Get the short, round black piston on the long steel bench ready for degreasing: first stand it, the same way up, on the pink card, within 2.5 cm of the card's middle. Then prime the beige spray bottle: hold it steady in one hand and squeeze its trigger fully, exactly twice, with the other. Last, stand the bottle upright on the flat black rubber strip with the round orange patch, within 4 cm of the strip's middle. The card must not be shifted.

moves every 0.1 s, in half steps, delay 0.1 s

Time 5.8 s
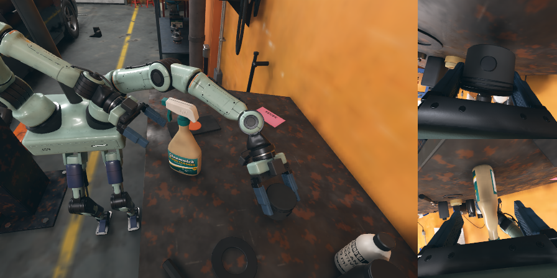C544 R466610371582547468536500593094e353545392 L554622321536560429589500545082e471577404

hold
L496486502
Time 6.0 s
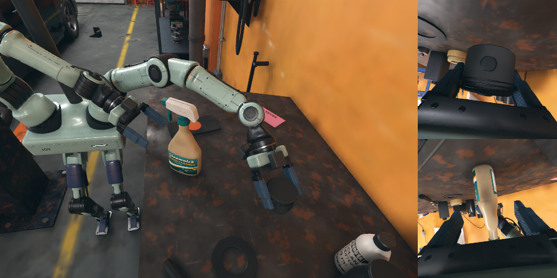C544 R466610371582547468536500593094e353545392 L553617321536560429589500545082e470574405

hold
hold
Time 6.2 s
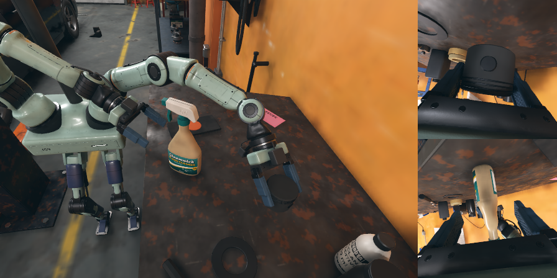C544 R466610371582547468536500593094e353545392 L553615322536560429589500545082e470573405

L505498527500496500500
L512500554500490500500
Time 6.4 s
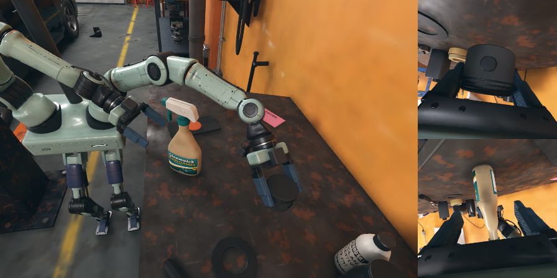C544 R466610371582547468536500593094e353545392 L553615322536560429589500545082e470573405

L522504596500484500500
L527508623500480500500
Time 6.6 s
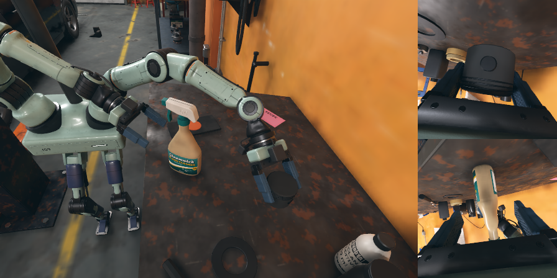C544 R466610371582547468536500593094e353545392 L554616326538560430588500548082e469571407

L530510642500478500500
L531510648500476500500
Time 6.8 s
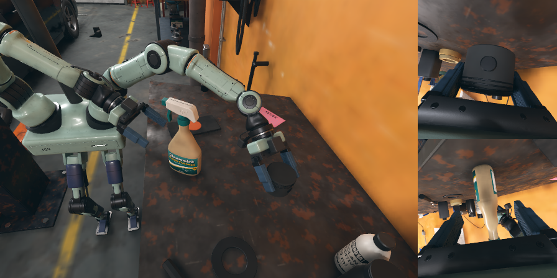C544 R466610371582547468536500593094e353545392 L556616336542560432585500552082e469567412

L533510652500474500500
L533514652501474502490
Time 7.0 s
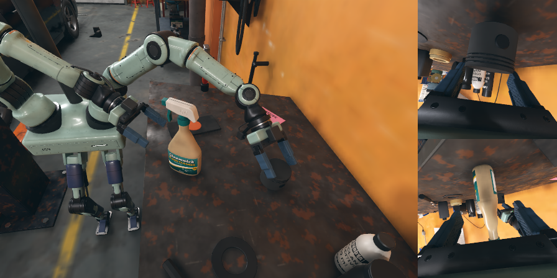C544 R466610371582547468536500593094e353545392 L559617348547560435581500558072e467563418

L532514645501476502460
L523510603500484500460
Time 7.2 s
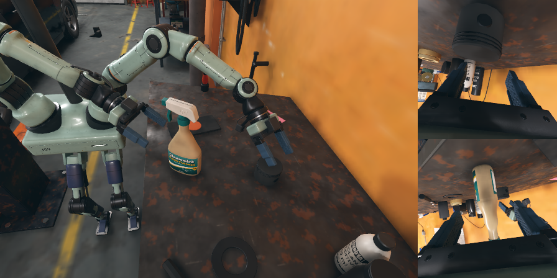C544 R466610371582547468536500593094e353545392 L562618360551560438577500564058e466560422

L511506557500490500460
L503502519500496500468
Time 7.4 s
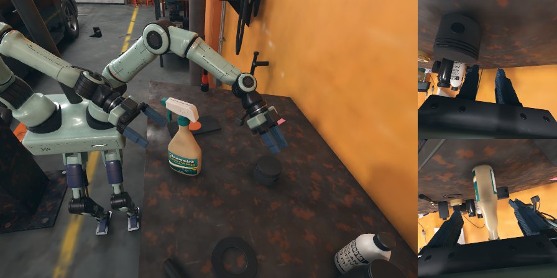C544 R466610371582547468536500593094e353545392 L564619369554560441574500567018e465558426

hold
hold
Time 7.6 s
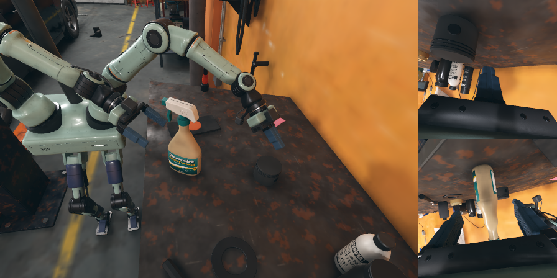C544 R466610371582547468536500593094e353545392 L564619370555560441573500568000e465557427

L491492496504500503540
L484484490508500507540
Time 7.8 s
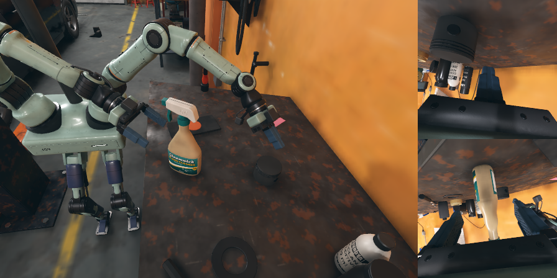C544 R466610371582547468536500593094e353545392 L564619370555560442573500568002e465557427

L473476487510502511540
L469474487514500513540
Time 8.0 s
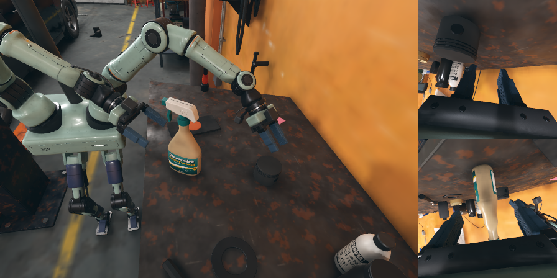C544 R466610371582547468536500593094e353545392 L562617369553562443573500568054e464557426

L464480487516500514536
L460488484517500516500
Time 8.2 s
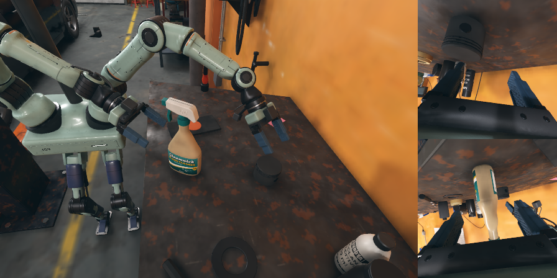C544 R466610371582547468536500593094e353545392 L560615368551566445573500568093e463555425

L458496483517500516500
L455502483517500516500
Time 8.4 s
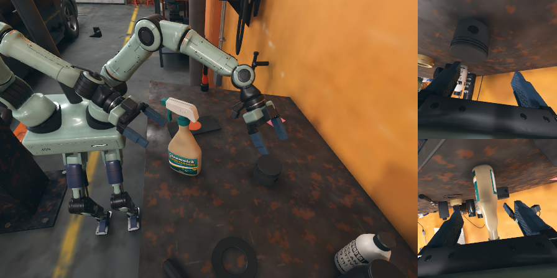C544 R466610371582547468536500593094e353545392 L557614367548571448573500568094e461554423

L455506483517500516500
L460510478517500516500
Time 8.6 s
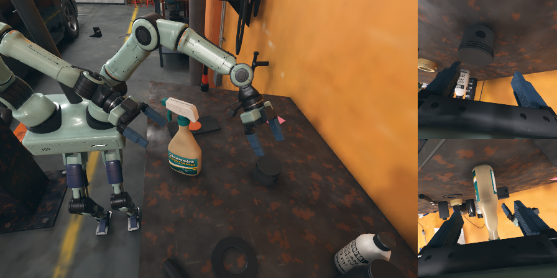C544 R466610371582547468536500593094e353545392 L553615365545575451573500568094e460553422

L476528472515500512500
L498548465
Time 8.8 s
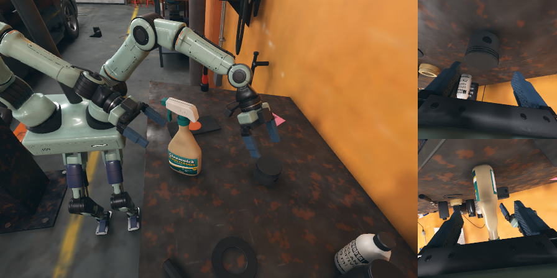C544 R466610371582547468536500593094e353545392 L550615364542579455573500568094e459553420

L516568460505500506500
L529576460
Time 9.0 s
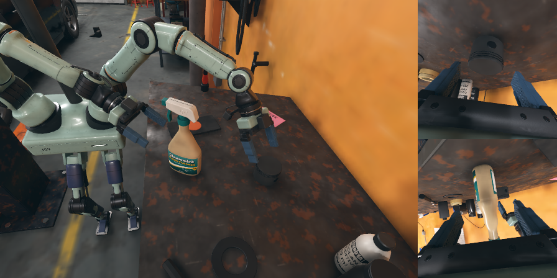C544 R466610371582547468536500593094e353545392 L549619361540581457573500568094e460554418

L531572464501500502500
L529562469
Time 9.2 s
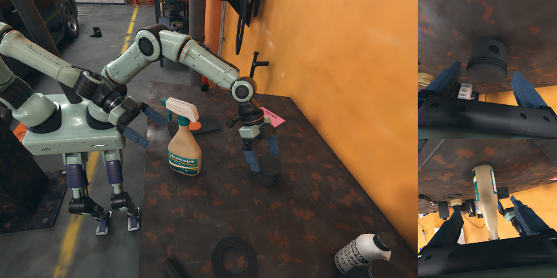C544 R466610371582547468536500593094e353545392 L552625358539582458573500568094e463558415

L523548475
L518536482
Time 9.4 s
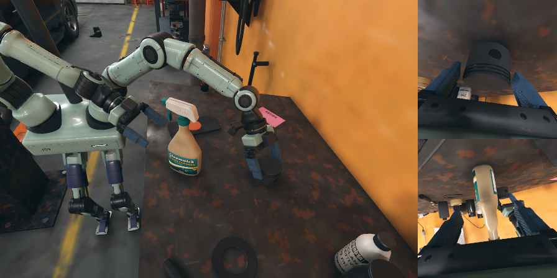C544 R466610371582547468536500593094e352545392 L554630355539582458573500568094e466563413

L510522488
L506510495
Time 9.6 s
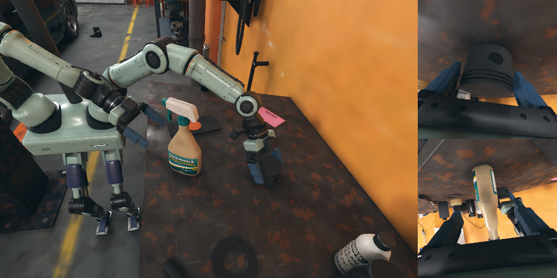C544 R466610371582547468536500593094e352545392 L556633354539582458573500568094e468566411

hold
hold
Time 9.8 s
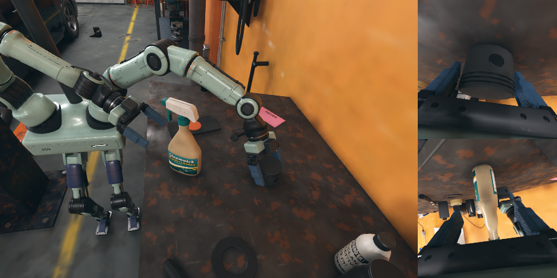C544 R466610371582547468536500593094e353545392 L556634353539582458573500568094e468567411

L500500500
hold
L500500500500500500460
L500500500500500500460
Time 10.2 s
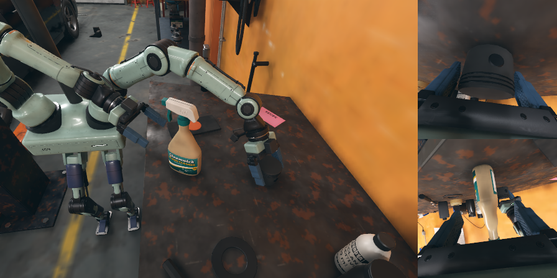C544 R466610371582547468536500593094e353545392 L556634353539582458573500568094e468567411

L500500500500500500460
L500500500500500500490
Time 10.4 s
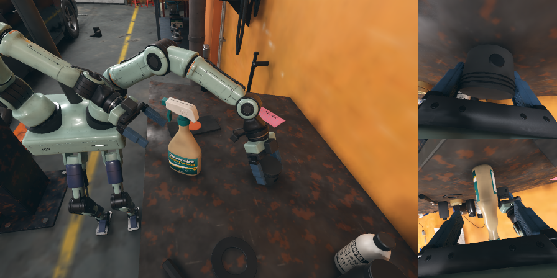C544 R466610371582547468536500593094e353545392 L556634353539582458573500568081e468567411

L500490500500500500490
L500472500500500500490
L500448500
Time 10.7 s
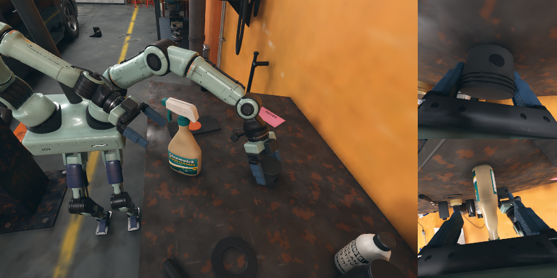C544 R466610371582547468536500593094e353545392 L556634353539582458573500568081e468567411

L500424500
L498416501
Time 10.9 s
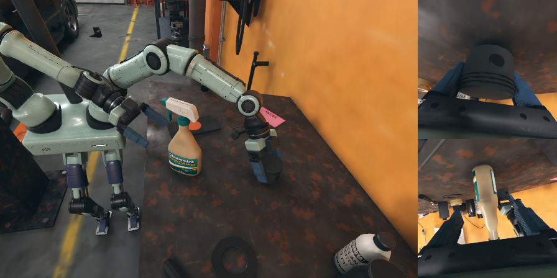C544 R466610371582547468536500593094e353545392 L556630353539582458573500568081e468567411

L498424501
L500444500
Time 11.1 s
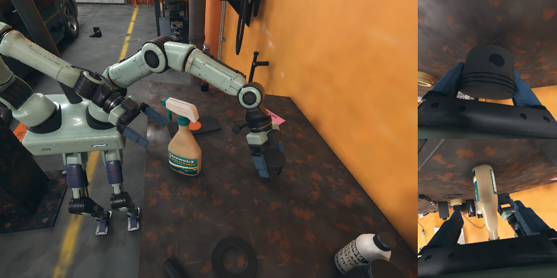C544 R466610371582547468536500593094e353545392 L556623353539582458573500568081e467565411

L500468500
hold
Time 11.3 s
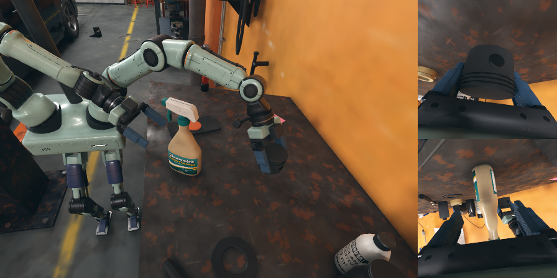C544 R466610371582547468536500593094e353545392 L556619353539582458573500568081e466564411

hold
hold
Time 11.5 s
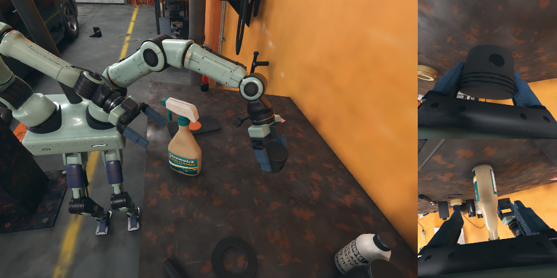C544 R466610371582547468536500593094e353545392 L556618353539582458573500568081e466564411

L506500524500496500500
L513502552500492500500
L523506589500484500500
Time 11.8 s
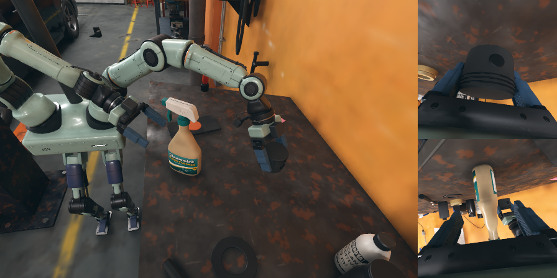C544 R466610371582547468536500593094e353545392 L556618353539582458573500568081e466564411

L530508615500480500500
L532510632500476500500
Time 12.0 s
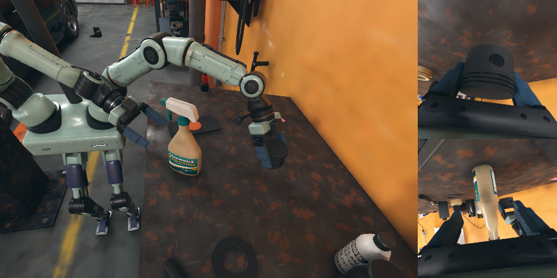C544 R466610371582547468536500593094e353545392 L558619359540582459571500570081e466563414

L534512640500476500500
L535514642500476500500
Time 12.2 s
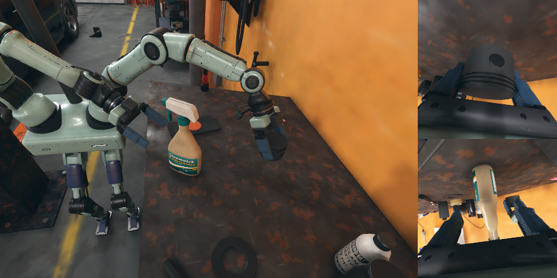C544 R466610371582547468536500593094e353545392 L560619369543582462566500575081e465561417

L535514644500476500500
L535514644500474500500
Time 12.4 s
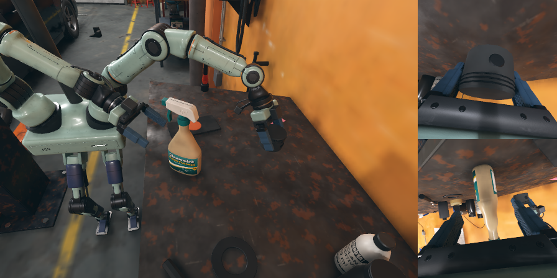C544 R466610371582547468536500593094e352545392 L563621380545582465561500579081e465559421

L535512644500474500500
L535512642502474499500
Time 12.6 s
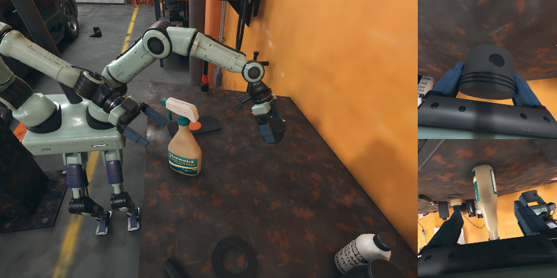C544 R466610371582547468536500593094e352545392 L566622391547582468556500583081e466559424

L535512642502476499500
L535514642500476500500
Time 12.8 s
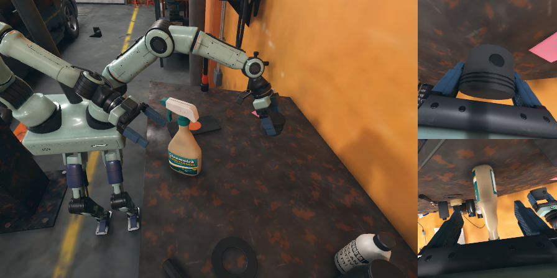C544 R466610371582547468536500593094e352545392 L569623403550582471550500587081e467559427

L535514642500476500500
L531518635500476500500
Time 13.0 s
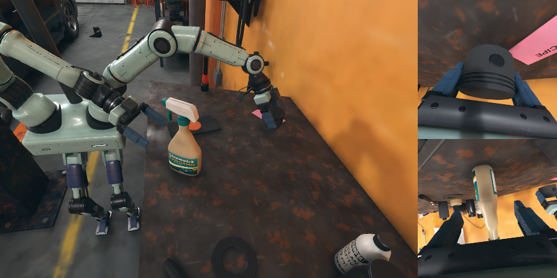C544 R466610371582547468536500593094e352545392 L572624414551582475544500590081e468560429

L528524620500478500500
L519530585
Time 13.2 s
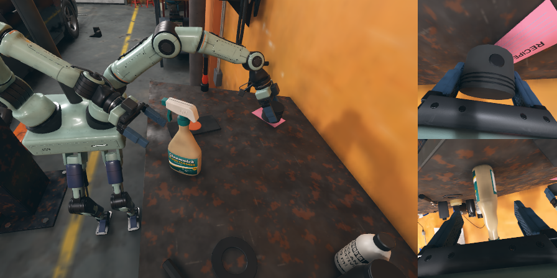C544 R466610371582547468536500593094e352545392 L574626425553582478538500592081e470562432

L511536548
L504534516
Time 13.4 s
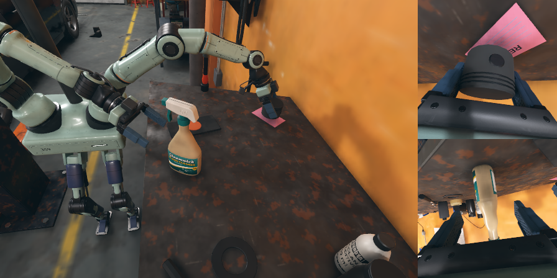C544 R466610371582547468536500593094e352545392 L576628434554582481533500594081e472564435

L500528504502498499500
hold
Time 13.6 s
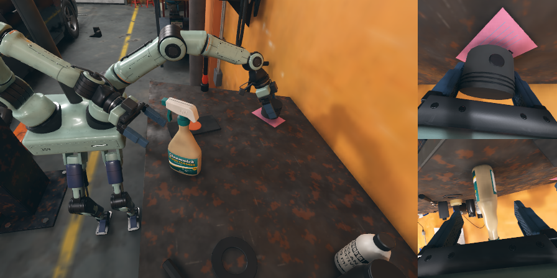C544 R466610371582547468536500593094e352545392 L577631436554582481532500595081e473566436

hold
hold
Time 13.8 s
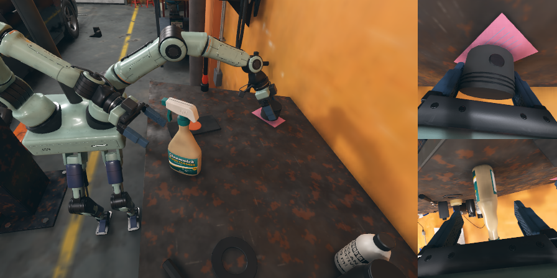C544 R466610371582547468536500593094e353545392 L577633436554582482532500595081e473566436

hold
L499500498500500500513
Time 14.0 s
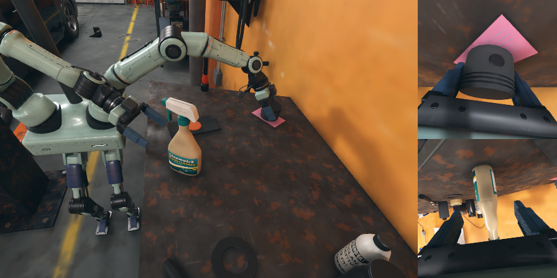C544 R466610371582547468536500593094e353545392 L577633436555582482532500595081e473566436

hold
hold
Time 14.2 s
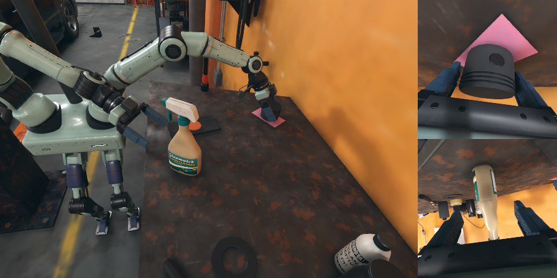C544 R466610371582547468536500593094e353545392 L577633436555582482532499595094e473566436

hold
R510506497 L495494503
R526516489 L487476505
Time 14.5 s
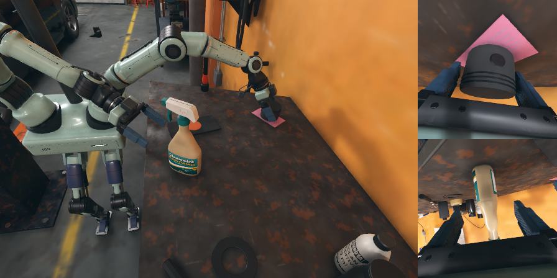C544 R466610371582547468536500593094e353545392 L577633436555582482532499595094e473566436

R548530480 L473450509
R565540473 L459426512
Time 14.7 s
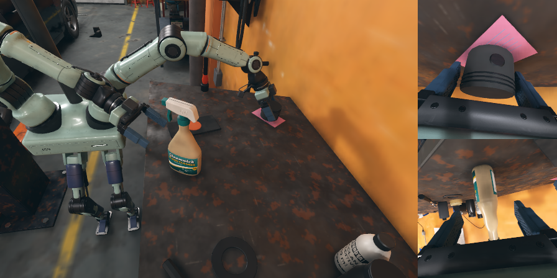C544 R467611371582547468536500593094e354546392 L576632436555582482532500595094e473565436

R575546471 L448412518
R578548469 L443402520
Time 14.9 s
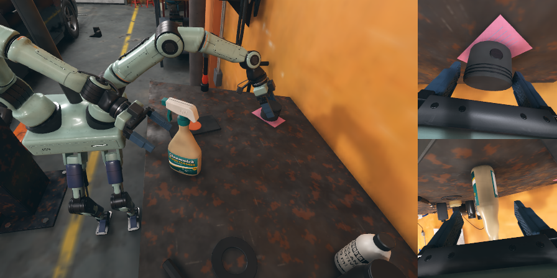C544 R472614369582547468536500593094e358549390 L574627437555582482532500595094e470561436

R577548470 L447410518
R569544472e564556498 L456424516
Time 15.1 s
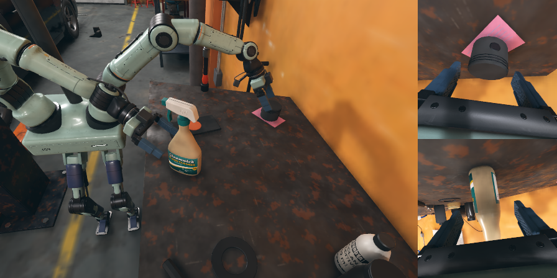C544 R478618366582547468536500593094e364553389 L569620438555582482531499595094e465556436

R558536477e553548502 L471448508
R547526483e541538506
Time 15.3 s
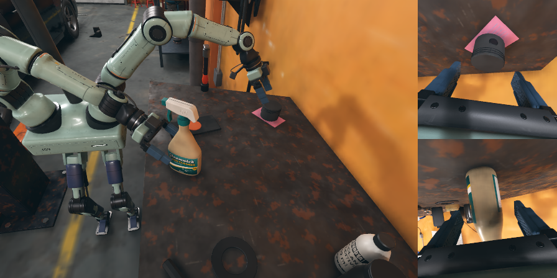C544 R484621364582547468536500593094e370558388 L565613440555582482531499595094e461552436

R533516490e529526503
R519510493500498500500e516514501 L498496501
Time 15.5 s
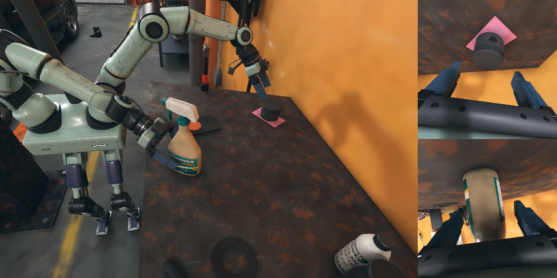C544 R488624362582547469536500593094e373561389 L564610440555582482531499595094e459551436

Re506506499
hold
